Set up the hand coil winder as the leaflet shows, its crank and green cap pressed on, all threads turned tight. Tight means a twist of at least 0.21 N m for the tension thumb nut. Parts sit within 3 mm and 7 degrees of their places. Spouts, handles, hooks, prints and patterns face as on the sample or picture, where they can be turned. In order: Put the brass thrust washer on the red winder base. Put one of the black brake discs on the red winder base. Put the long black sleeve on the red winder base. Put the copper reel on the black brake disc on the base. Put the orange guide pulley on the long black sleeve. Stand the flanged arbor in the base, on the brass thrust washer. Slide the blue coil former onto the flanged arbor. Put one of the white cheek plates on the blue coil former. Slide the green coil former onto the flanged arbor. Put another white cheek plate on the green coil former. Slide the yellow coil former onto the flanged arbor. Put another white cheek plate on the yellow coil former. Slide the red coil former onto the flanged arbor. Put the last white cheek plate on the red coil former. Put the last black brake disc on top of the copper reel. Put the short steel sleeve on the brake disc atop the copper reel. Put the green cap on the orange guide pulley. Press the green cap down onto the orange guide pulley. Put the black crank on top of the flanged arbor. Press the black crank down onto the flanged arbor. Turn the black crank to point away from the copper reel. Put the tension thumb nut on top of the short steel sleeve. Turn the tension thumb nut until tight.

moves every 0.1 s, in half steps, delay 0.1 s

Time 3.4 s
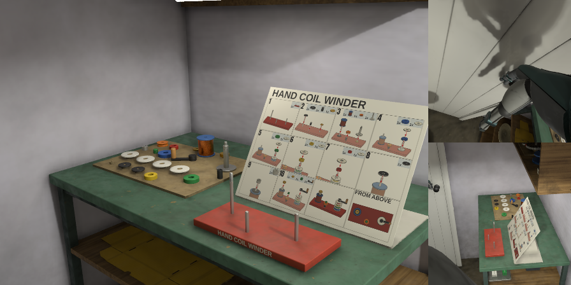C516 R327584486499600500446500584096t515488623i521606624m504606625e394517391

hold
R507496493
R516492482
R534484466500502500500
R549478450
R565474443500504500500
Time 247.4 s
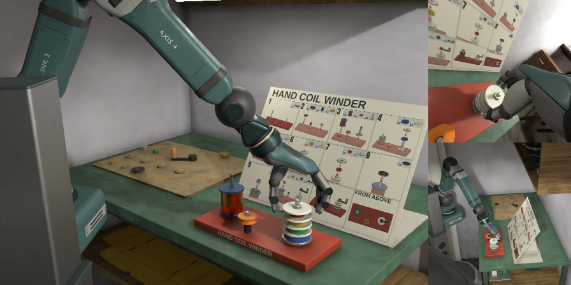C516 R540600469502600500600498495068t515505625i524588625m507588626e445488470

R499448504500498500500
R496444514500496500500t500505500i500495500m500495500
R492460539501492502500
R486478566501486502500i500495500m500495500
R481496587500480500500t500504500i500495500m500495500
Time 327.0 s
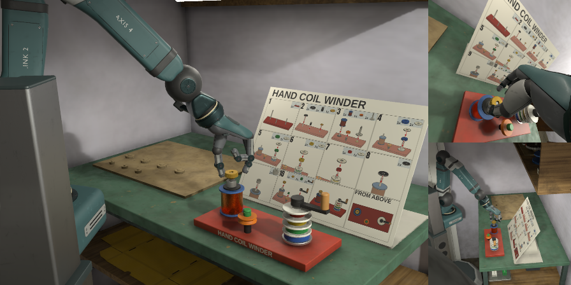C516 R512594507500600500595501531028t514514625i515572625m506543574e423482474

R532500508t500509500
R536500494499504498500t498511499
R529500480501506497500t494513499
R517500469499508498500t493511499
R497500465500506500500t488505499
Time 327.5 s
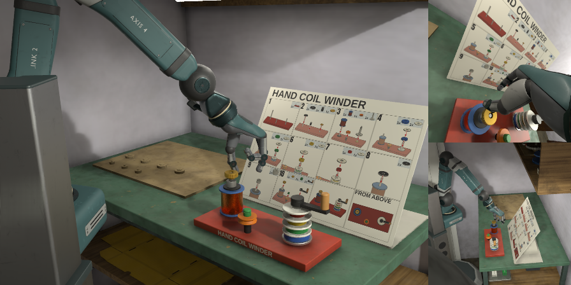C516 R519594507500600500596500528018t525525624i515573625m506543574e428483476

R480500473500504500500t488499500
R471502484t489494500
R467502496500498500500t492490501
R469502508500494500500t497487502
R475502519500492500500t499487502
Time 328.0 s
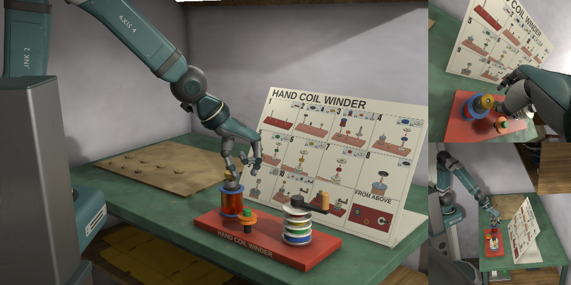C516 R514594502500600500597500526014t506529622i515573625m506543574e424482474

R488500527500492500500t506489502
R500500532500492500500t509494502
R512500528t511499501
R524500521500498500500t510505501
R531500511500500500500t508510500
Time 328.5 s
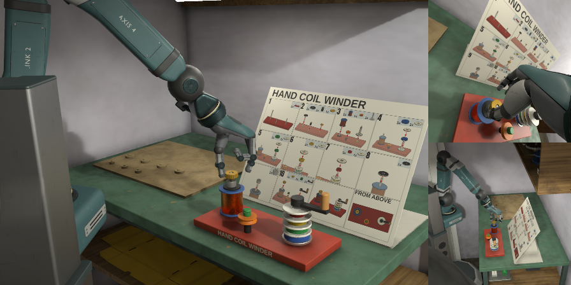C516 R513594508500600500595500532035t512508625i515573625m506543574e424482475

R535500497500504500500t504514500
R529500480502508499500t499517499
R517500469501508497500t493516499
R501500466499506498500t488513499
R485500469498504501500t486504500
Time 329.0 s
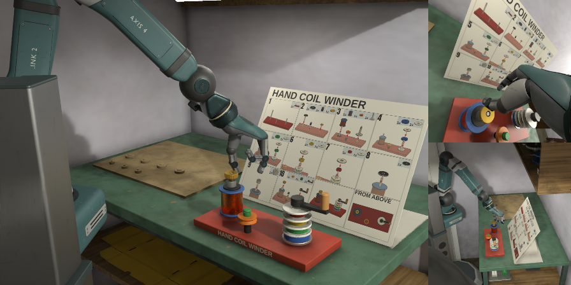C516 R519594505500600500597500526016t527528623i515573625m506543574e428483476

R471502482t489496500
R465502497500498500500t490491501
R468502511500494500500t493486502
R473502520500492500500t498482503
R482504529500492500500t503482503
